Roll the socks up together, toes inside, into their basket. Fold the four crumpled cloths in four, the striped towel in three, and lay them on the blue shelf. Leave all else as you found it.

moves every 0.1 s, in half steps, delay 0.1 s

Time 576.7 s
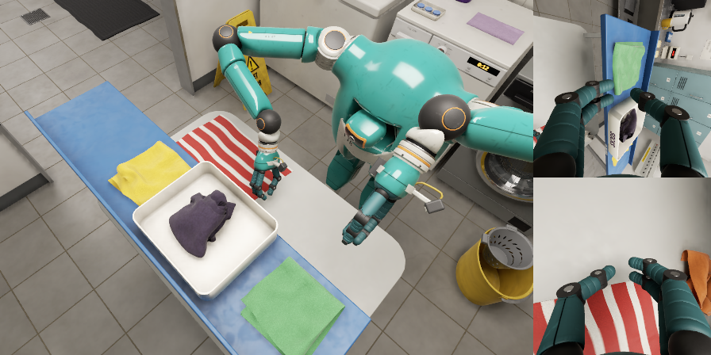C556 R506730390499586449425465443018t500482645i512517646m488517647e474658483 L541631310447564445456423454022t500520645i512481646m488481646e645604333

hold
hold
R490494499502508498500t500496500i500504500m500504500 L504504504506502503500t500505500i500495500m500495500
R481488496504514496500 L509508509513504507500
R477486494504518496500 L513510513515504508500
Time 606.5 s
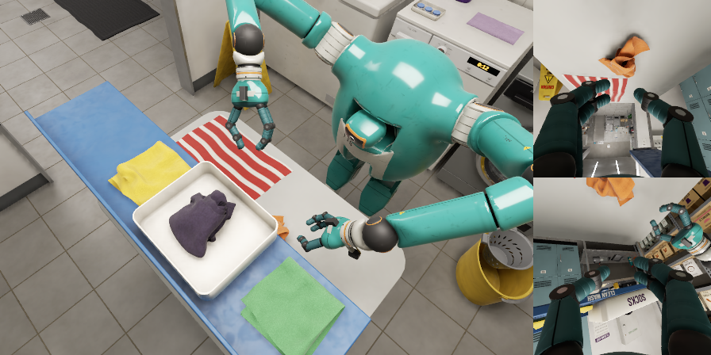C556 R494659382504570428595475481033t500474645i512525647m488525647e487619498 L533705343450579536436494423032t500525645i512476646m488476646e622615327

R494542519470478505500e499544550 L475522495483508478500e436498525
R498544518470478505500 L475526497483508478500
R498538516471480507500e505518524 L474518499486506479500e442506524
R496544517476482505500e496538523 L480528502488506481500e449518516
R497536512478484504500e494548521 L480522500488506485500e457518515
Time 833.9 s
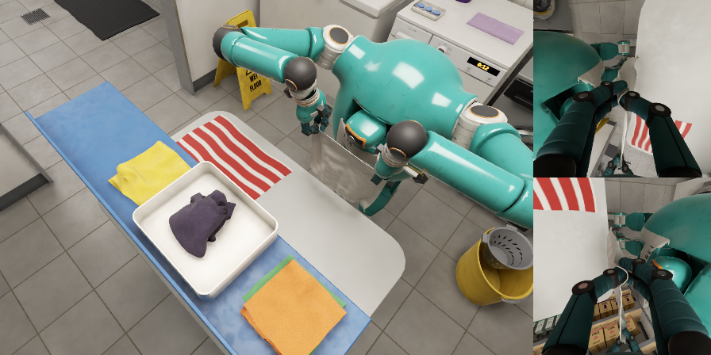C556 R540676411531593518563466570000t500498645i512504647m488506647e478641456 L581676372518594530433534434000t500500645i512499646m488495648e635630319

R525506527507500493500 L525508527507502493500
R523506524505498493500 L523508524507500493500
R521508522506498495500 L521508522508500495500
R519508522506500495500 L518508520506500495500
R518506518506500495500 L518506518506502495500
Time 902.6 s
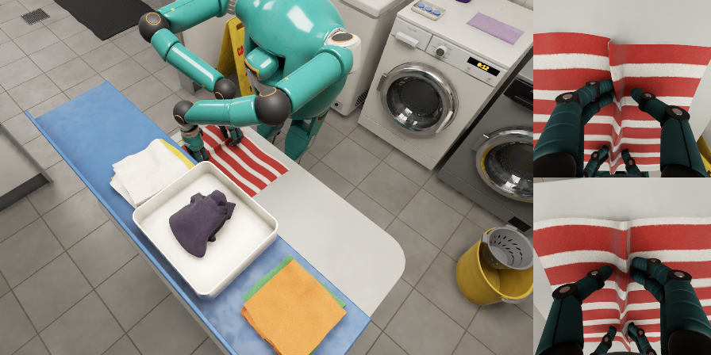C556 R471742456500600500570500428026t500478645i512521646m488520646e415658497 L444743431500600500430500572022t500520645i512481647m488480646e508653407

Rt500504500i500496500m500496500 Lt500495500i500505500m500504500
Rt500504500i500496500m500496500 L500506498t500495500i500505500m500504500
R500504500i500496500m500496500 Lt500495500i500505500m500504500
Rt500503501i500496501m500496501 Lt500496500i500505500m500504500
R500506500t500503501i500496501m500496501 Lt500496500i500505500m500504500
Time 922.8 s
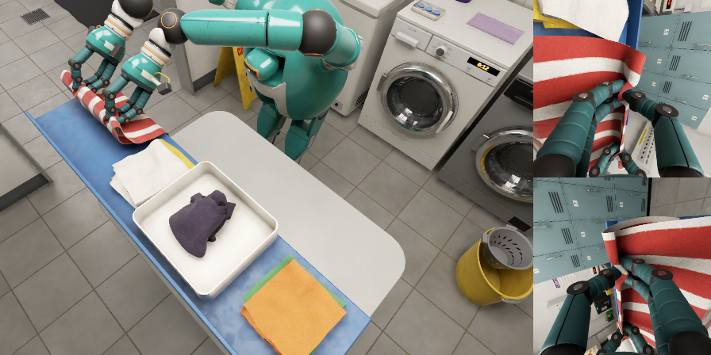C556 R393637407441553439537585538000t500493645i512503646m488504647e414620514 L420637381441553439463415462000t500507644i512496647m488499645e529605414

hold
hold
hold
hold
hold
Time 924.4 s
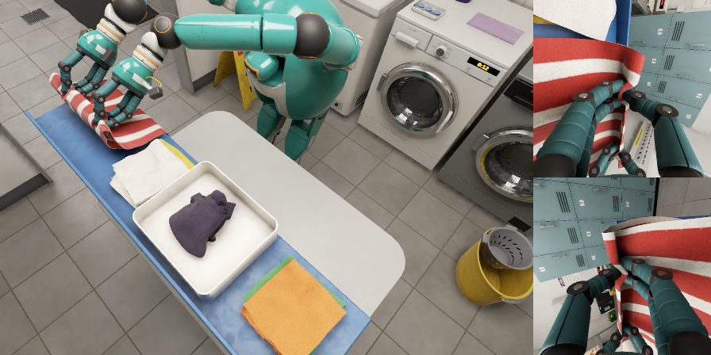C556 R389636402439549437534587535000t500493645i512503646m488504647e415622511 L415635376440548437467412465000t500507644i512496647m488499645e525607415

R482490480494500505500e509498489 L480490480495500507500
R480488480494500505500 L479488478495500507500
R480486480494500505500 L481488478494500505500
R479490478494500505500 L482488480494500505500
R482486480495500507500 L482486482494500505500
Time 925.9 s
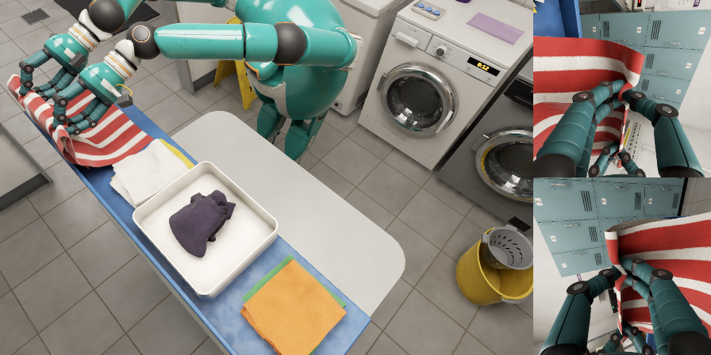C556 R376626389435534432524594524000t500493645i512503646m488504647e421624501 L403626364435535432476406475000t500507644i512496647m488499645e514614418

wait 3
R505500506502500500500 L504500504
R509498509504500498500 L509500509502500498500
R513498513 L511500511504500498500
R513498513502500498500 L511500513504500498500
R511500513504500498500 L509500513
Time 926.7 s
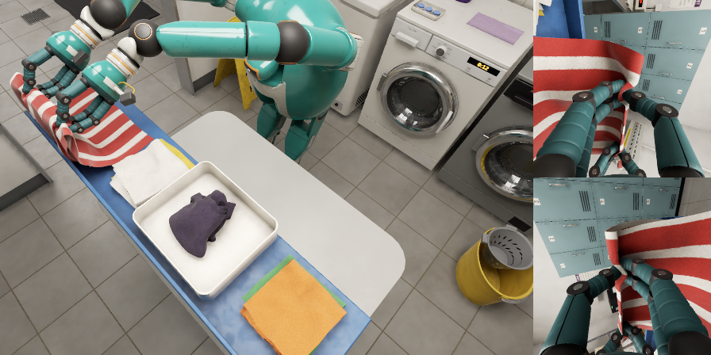C556 R378626391435536433525593526000t500493645i512503646m488504647e420623502 L405626365435536433475407474000t500507644i512496647m488499645e515613417

R511498513504500498500 L511500513502500498500
R515500512504498498500 L513502513504500496500
R516500514504498496500 L514502515504500496500e513482505
R516500516504500496500e495490513 L514502517504500498500e514484502
R516500518504500496500e497486512 L516504518506500495500
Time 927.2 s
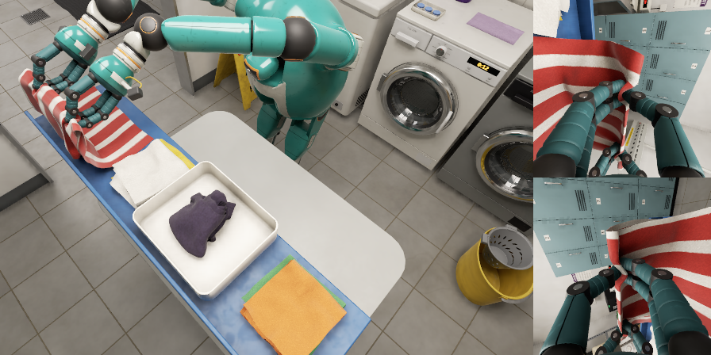C556 R382626394437540434527592529000t500493645i512503646m488504647e419621505 L408626369436539434473408472000t500507644i512496647m488499645e519610417

R520496518504500496500 L518500518506500495500
R518512518508500495500 L518512518505500493500
R516516518508500495500 L516514518506500495500
R516514518507500493500 L516512518508500495500
R516516518507500493500 L518516518507500493500
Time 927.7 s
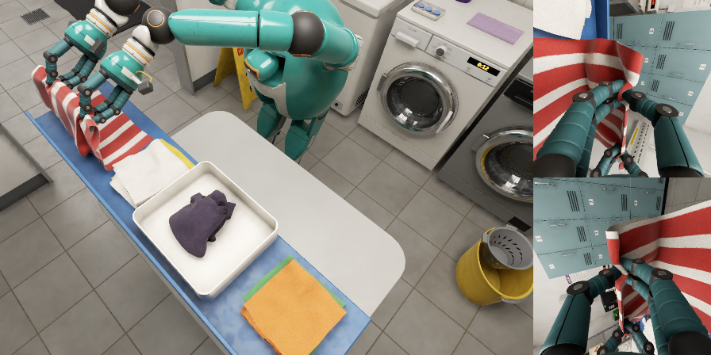C556 R387628399438545436531589533000t500493645i512503646m488504647e417619509 L413628374438545436469411468000t500507644i512496647m488499645e523607416

R516518516507500493500 L518518516507500493500
R516520516505500493500 L516520516507500493500
R516520514507500493500 L514520517507500493500
R514520515507500493500 L514520515507500493500
R512520515508500495500 L513520513507500493500
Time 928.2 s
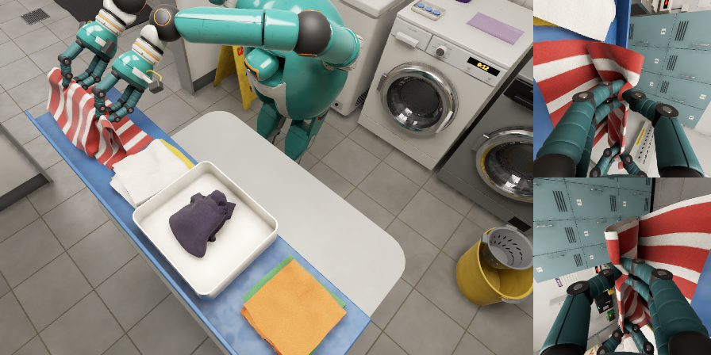C556 R391633404441553439537585538000t500493645i512503646m488504647e416619511 L417633378441553439464415462000t500507644i512496647m488499645e526606415

R511520513508500495500 L511520511505500493500
R511520509505500493500 L509520511505500493500
R509520509505500493500 L509520509506500495500
R507518507506500495500 L507520507506500495500
R507516507504500498500 L507518507
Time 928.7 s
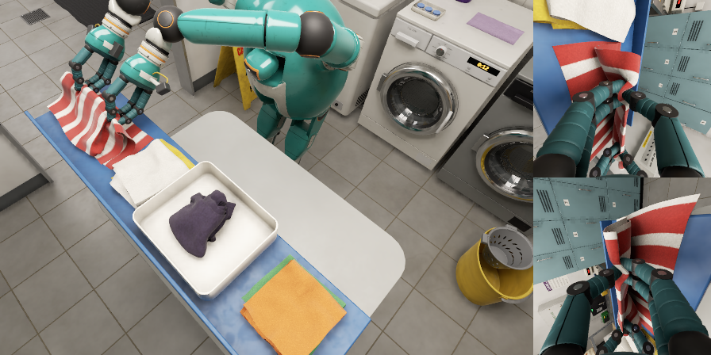C556 R394638407444560442541580543000t500493645i512503646m488504647e415620512 L420639381444559442459419457000t500507644i512497647m488499645e528606414

R507518505504500498500 L505516508504500496500
R505516506504500496500 L505516506
R505516506504500496500 L505516506504500498500
R502514504504500498500 L504516504504500498500
R502512504504500498500 L502512504504500498500
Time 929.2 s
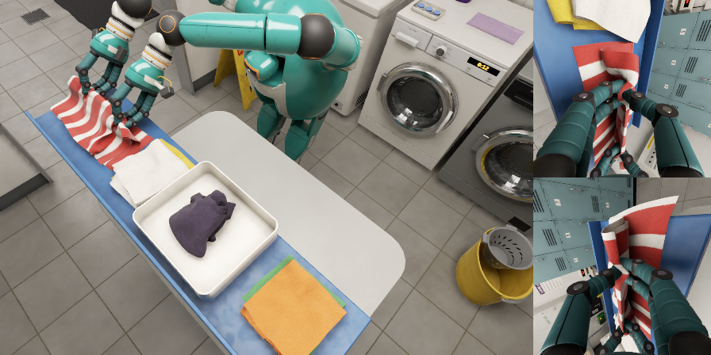C556 R396643409446563444544577546000t500493645i512503646m488504647e414621513 L422644383446563444456422455000t500507644i512497647m488499645e528607413

R502508502 L502508502
hold
hold
hold
R498494496496500500500 L496494496500498502500
R493488493494502503500 L493488493498498504500
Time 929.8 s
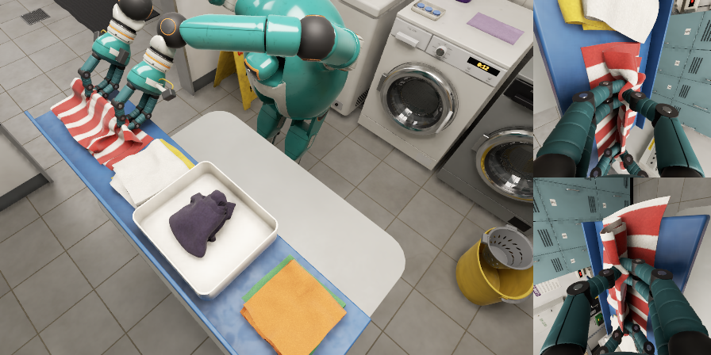C556 R397645409447565445545576547000t500493645i512503646m488504647e414621513 L422645384447564445456423454000t500507644i512497647m488499645e528607413

R491486491494502503500 L491484491497498506500
R493484489492502503500 L491484491497498508500
R491484489490502503500 L489484491497498508500
R491482489490502503500 L487482489497498508500e493494509
R488482485490504503500 L487482487497496510500
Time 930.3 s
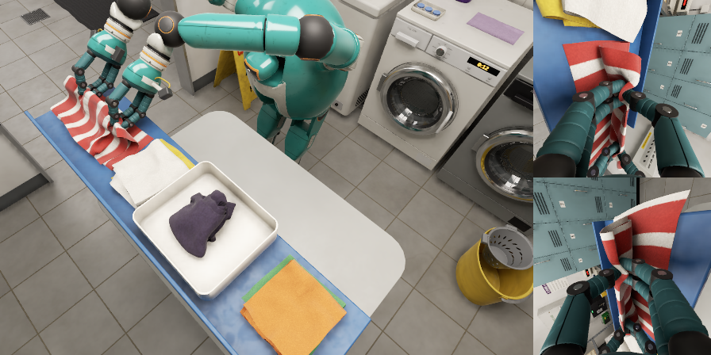C556 R394641407445560442544580541000t500493645i512503646m488504647e414621512 L420641381444560442461420454000t500507644i512496647m488499645e527607413

R486480483490504503500 L485478488495496511500
R484480484488504503500 L486482481495496511500
R482478482486504504500 L484478482495496513500
R484478482488504503500 L482478482497496512500
R484480482488504501500 L482478482497496512500
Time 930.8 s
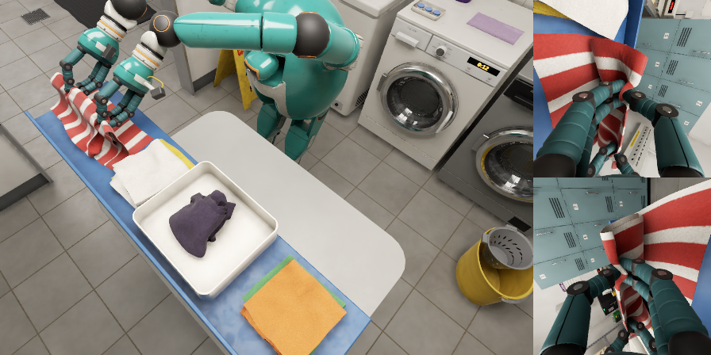C556 R390635402441552438543585531000t500493645i512503646m488504647e415621510 L416636377441552438471415456000t500507644i512496647m488499645e525607415

R482478480488504501500 L482478480497496512500
R480480480488504501500 L482480480499496512500
R482482480490502501500 L482484482499498510500
R484484482490502501500 L482484482499498510500
R484484484490504501500 L484484484499496510500
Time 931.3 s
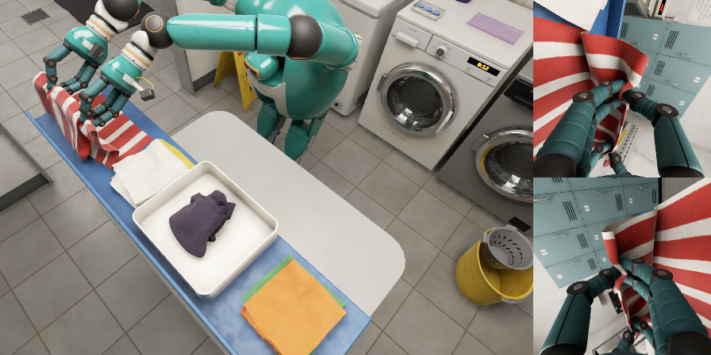C556 R385630397438545435543588521000t500493645i512503646m488504647e417622507 L411630372438545436482412456000t500507644i512496647m488499645e521609416

R484486486492504501500 L486486485499496508500
R487488487492502499500 L487488487499498508500
R489490487492502499500 L486488485499498508500
R489492487492502501500 L489490487499498506500
R491492489 L491492489499498506500
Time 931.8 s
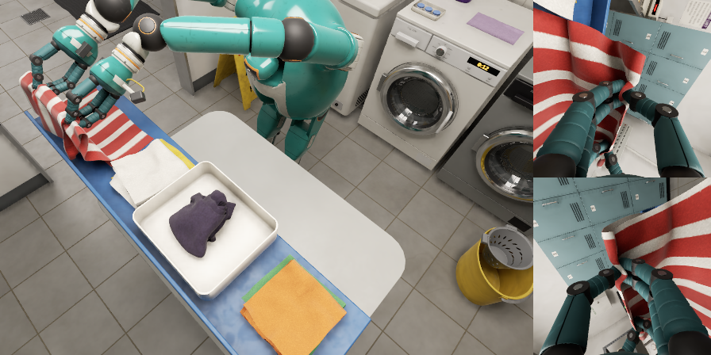C556 R381626393437540434543589512000t500493645i512503646m488504647e419623503 L407626368436539434490410457000t500507644i512496647m488499645e517611417

R493494495
R498498498498500500500 L498498498
R500500500
hold
hold
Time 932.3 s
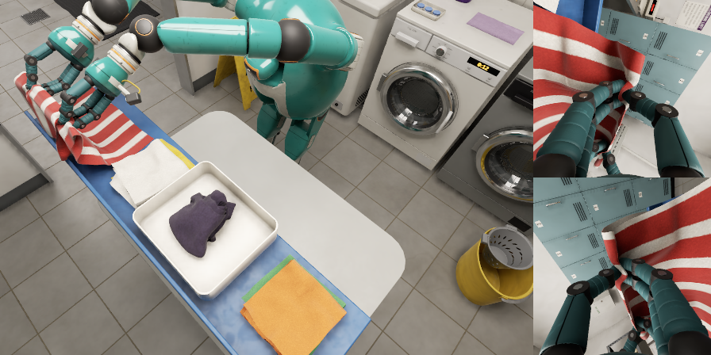C556 R380625391436538433543590510000t500493645i512503646m488504647e420623502 L405625366436537433493410457000t500507644i512496647m488499645e516612418

hold
hold
hold
hold
hold
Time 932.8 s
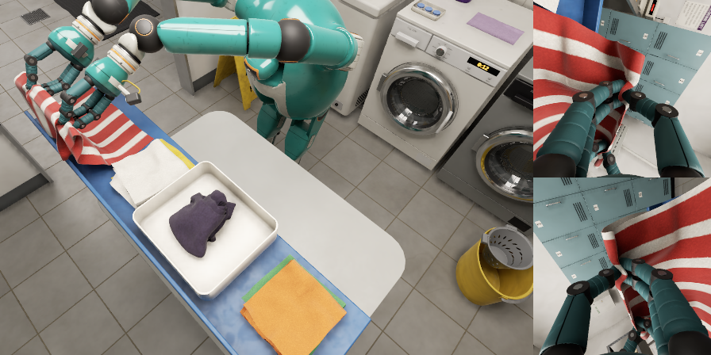C556 R380625391436538433543590510000t500493645i512503646m488504647e420623502 L405625366436537433492410457000t500507644i512496647m488499645e516612418

R500506500502500498500 L500506500502500498500
R500514500e500496500 L500514500
R502518500502500498500 L500518500502500498500
R502516502502500498500 L502518502504500498500
R502514504504500498500 L504514504504500498500
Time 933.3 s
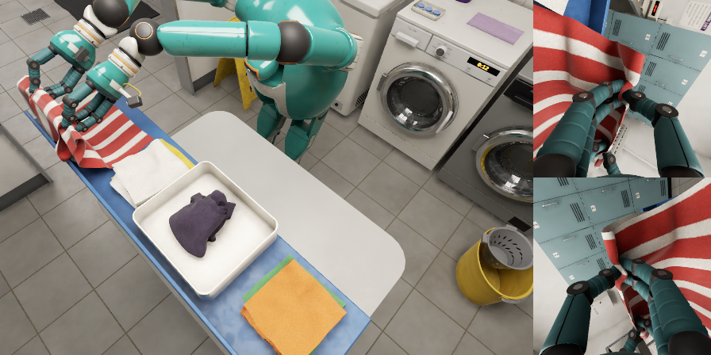C556 R380627391437539433544589511000t500493645i512503646m488504647e420623502 L405628366436539433491411456000t500507644i512496647m488499645e516613417

R503516506504500498500 L504516504504500498500
R507516507504500498500 L507518505504500498500
R509516509504500496500 L509518509504500496500
R511516513504500496500 L513516513504500496500
R514518517506500495500 L516514516504500496500
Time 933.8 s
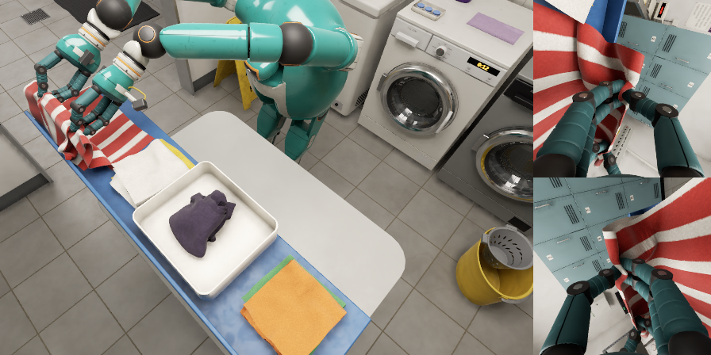C556 R382632393438544435547587514000t500493645i512503646m488504647e418624504 L407633368438543435488413453000t500507644i512496647m488499645e517613416

R518518518506500495500 L518516518506500495500
R518518520506500495500 L518516518506500495500
R518518518506500495500 L516518518506500495500
R516516518505500493500 L516518518506500495500
R516516518505500493500 L516518518508500495500e512488501
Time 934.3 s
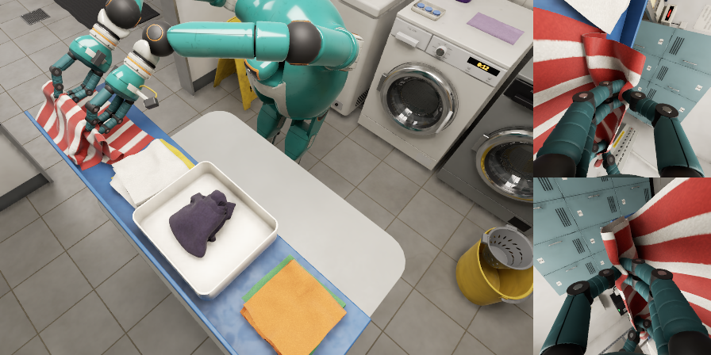C556 R387637398440549437550585518000t500493645i512503646m488504647e416624507 L412637373439549437485415449000t500507644i512496647m488499645e521611414

R516516518506500495500 L518516518507500493500
R516514516506500495500 L518514518505500493500
R516512516506500495500 L516512516504500496500
R516512516506500495500 L514512515504500496500
R514512517 L514512515504500496500
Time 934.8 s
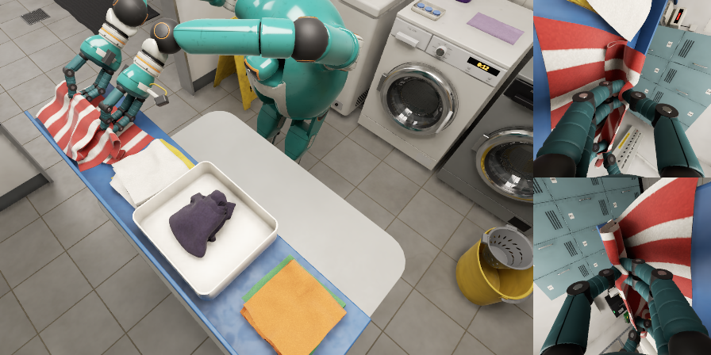C556 R391641403442555439554581522000t500493645i512503646m488504647e414624510 L416641378442554440481419445000t500507644i512496647m488499645e525609414

R514510515504500498500 L514510515504500498500
R511508513504500498500 L514508515504500498500
R511506511 L513506513
R511506511502500498500 L511508511502500498500
R509506511502500496500 L509506509504498498500
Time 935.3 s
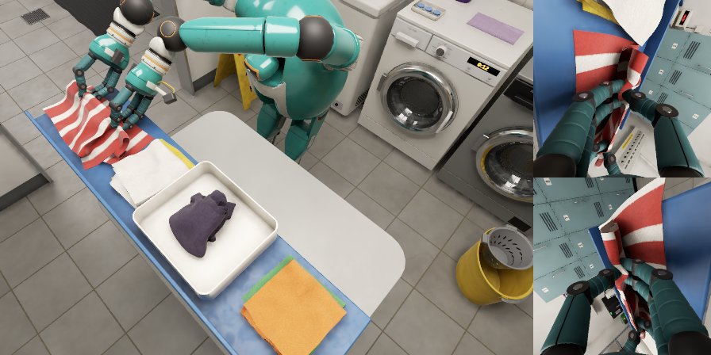C556 R395643407443557441556580524000t500492645i512503646m488504647e413623513 L420644382443557441479421443000t500507644i512496647m488499645e528608413

R509506511502500498500 L509504509
L505502506
L502502502
hold
hold
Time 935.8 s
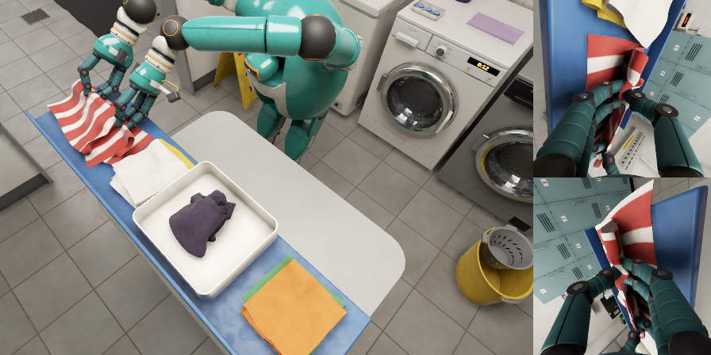C556 R396644409444559441557579525000t500492645i512503646m488504647e412623514 L422645383444559442478422442000t500507644i512496647m488499645e529607413

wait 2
R502500504 L502500502
R505500506 L505500506
R507500507 L507500507
R509500509 L509500509
R509502509 L511502509
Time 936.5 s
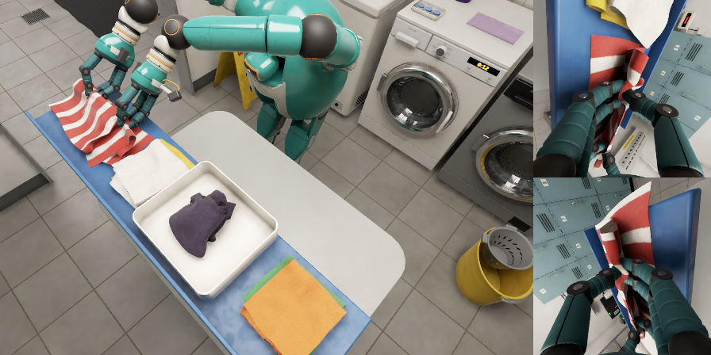C556 R397644410444559442557579525000t500492645i512503646m488504647e412623514 L422645384444559442478422442000t500507644i512496647m488499645e529607413

R509502509e501490508 L509502509
R507502509e501490508 L507502507
R507500507e500494504 L507500507
hold
hold
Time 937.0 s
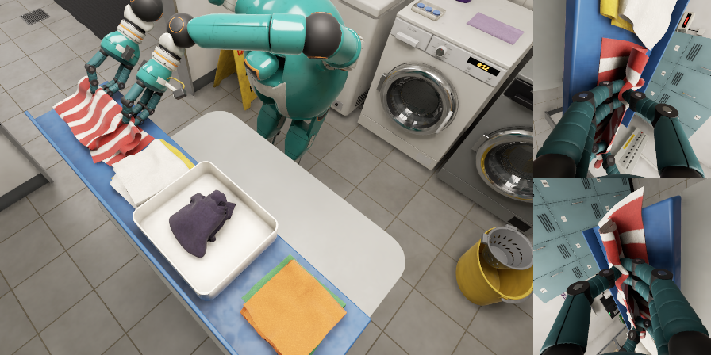C556 R400645412444559441557579525000t500492645i512503646m488504647e411622516 L425645387444559442478422442000t500507644i512496647m488499645e531606413

hold
hold
R500498502t500530480 Lt500472481i500526484m500519488
Rt500521487i500486491m500484491 L500498500t500480488i500517490m500511493
R500496500t500502496i500503498m500502497 L500496502t500499497i500498497m500494499
R502496500t500488500i500516500m500515500 L500496502t500512501i500485500m500483502
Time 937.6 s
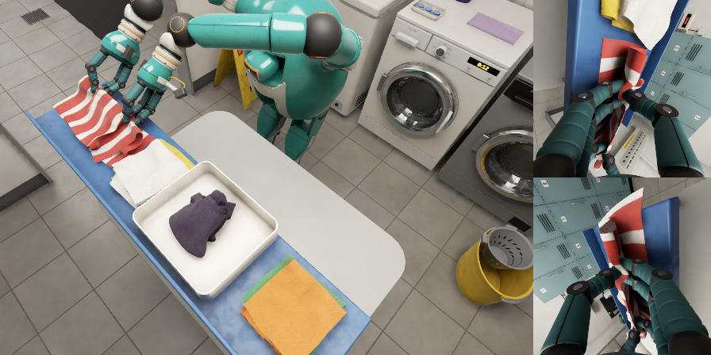C556 R400645412444559441557579525000t500492645i512503646m488504646e411622517 L425645387444559442478422442000t500507644i512496647m488498645e531606412

R502494502t500485501i500518501m500517501 L502496502t500515502i500483500m500481502
R502494502t500484502i500517502m500517502 L502494500t500515503i500484501m500483502
Rt500493501i500507501m500507501 L500494500t500507501i500493500m500493501
R500496500t500499500 L500496502t500502500m500498500
Ri500499500m500499500 Lt500499500m500501500
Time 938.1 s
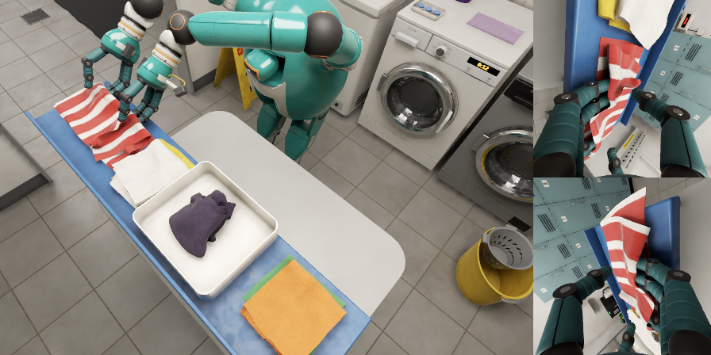C556 R400643412444559441557579525027t500477645i512521647m488521647e412621517 L425644387444559442478422442026t500522646i512479646m488479647e532605413

Li500501500
hold
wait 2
R507498507 L507498505
R511494513 L511494513
R516490516 L516490516
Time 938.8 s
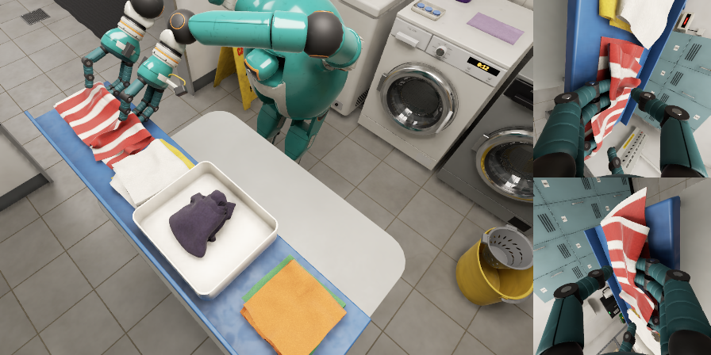C556 R400643413444559442557578525025t500479645i512520646m488520647e412621517 L426644388444559442478422442024t500521646i512480646m488480647e532605413

R516492518 L518492516
R516492520 L518490518
R518488520502500500500 L519488522500502498500
R522484522504498500500 L521486524500504496500e515484508
R523482524506496501500 L522484522497504492500e519482510
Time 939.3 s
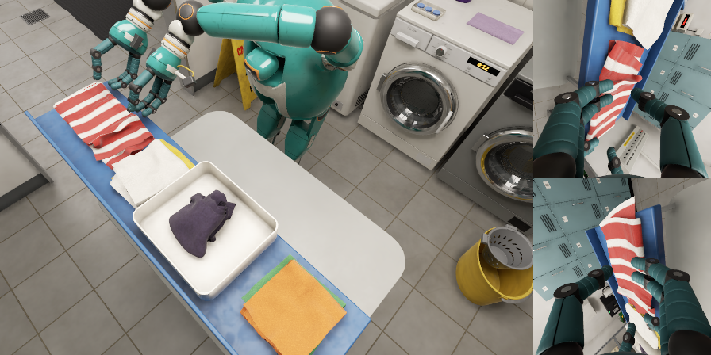C556 R405640418444559442557579525025t500479645i512520646m488520647e411619520 L430641393444559442478422442024t500521646i512480646m488480647e536602413

R521480526510492503500 L524480521497506490500e519484508
R519478528513492505500 L525476523497508488500
R519478526513492505500 L526478521499510488500
R517480524512492503500 L526480517499510488500
R515476525510492503500 L524478515497508488500
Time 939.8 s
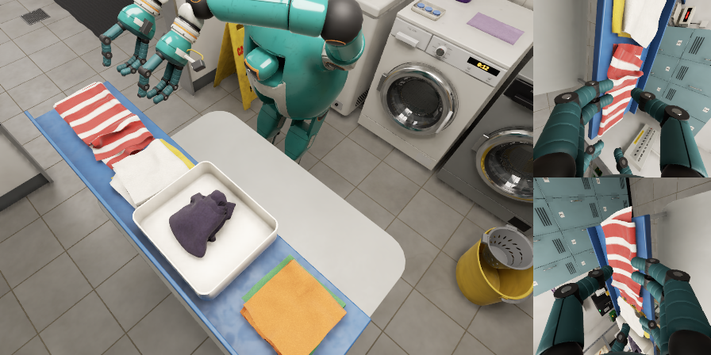C556 R411635425446563444553577535024t500479645i512520646m488520647e412614523 L437635399445562444467423446024t500521646i512480646m488480647e542598415

R513478523510492503500 L520478514497506490500
R510480521508492503500 L519480512497506490500
R508482517508494503500 L517482510499506492500
R508484515506496501500 L515484508499504492500
R507486513506496501500 L513486507499504494500
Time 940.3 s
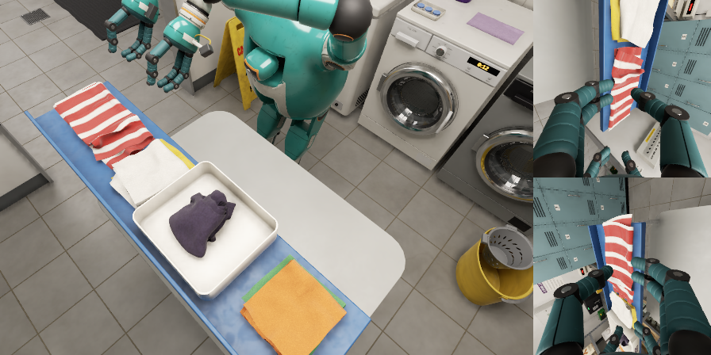C556 R414630430448566445548575545024t500479645i512520646m488520647e413611526 L442630402448566446457425450024t500521646i512480646m488480647e546596416

R503490508 L509492505
R500496502 L502496502
hold
hold
hold
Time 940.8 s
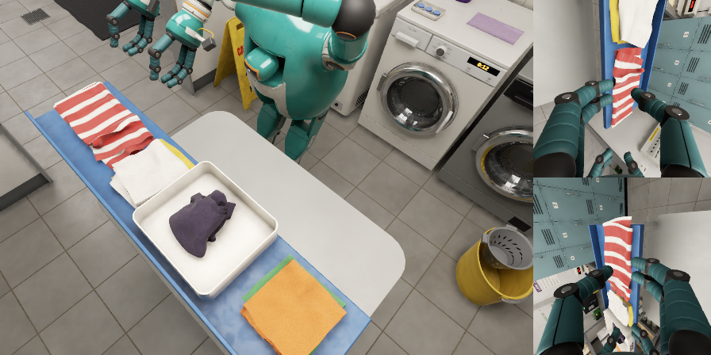C556 R415627432449567447546574549024t500479645i512520646m488520647e414610527 L445628403448567447454426451024t500521646i512480646m488480647e547595416

Lt500495501i500502502m500502502
Lt500473500i500504506m500503506
Lt500453493i500508508m500508508
Lt500448485i500506507m500510506
Lt500462484i500508503
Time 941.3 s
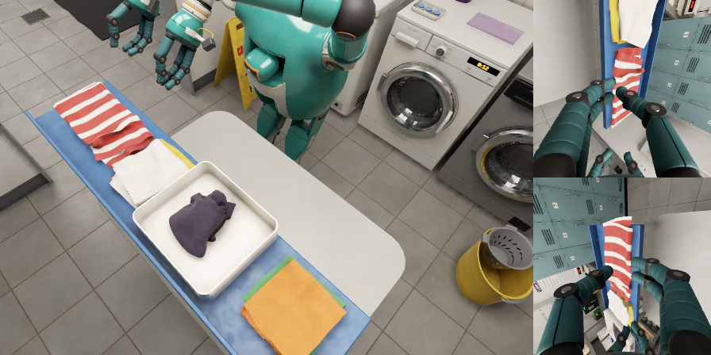C556 R415627432449567447546574549024t500479645i512520646m488520647e414610527 L445628403448567447454426451001t500499647i512482652m488481652e547595416

Lt500478487i500507500
Li500508499m500504500
Lt500491494i500514496m500511496
Lt500498496i500517485m500518485
Lt500512500i500515466m500516466
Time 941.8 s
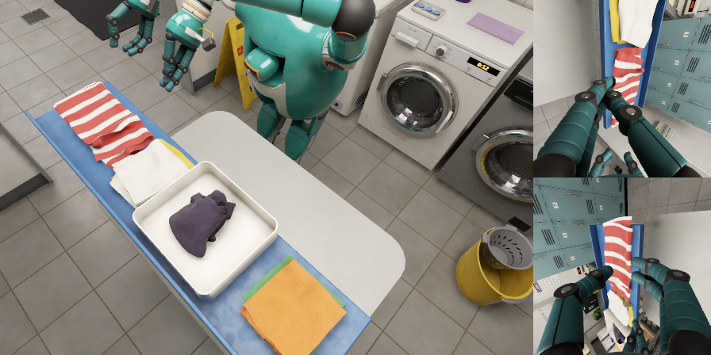C556 R415627432449567447546574549024t500479645i512520646m488520647e414610527 L445628403448567447454426451000t500481645i512480656m488479656e547595416

Lt500516500i500507457m500507457
Lt500518502i500504463m500503466
Lt500520507i500502477m500499476
Lt500522513i500502486m500502486
Lt500523515i500502489m500502489
